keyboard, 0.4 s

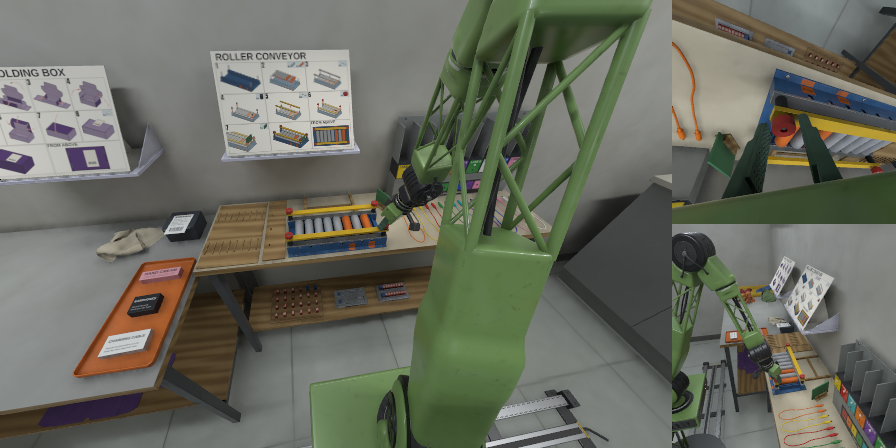R 174 545 607, -25 92 30, -74 1 -67, 36. Base. Camera 627, 0 66 75, 100 0 0

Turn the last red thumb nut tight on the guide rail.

> s1 k1 q14 l4
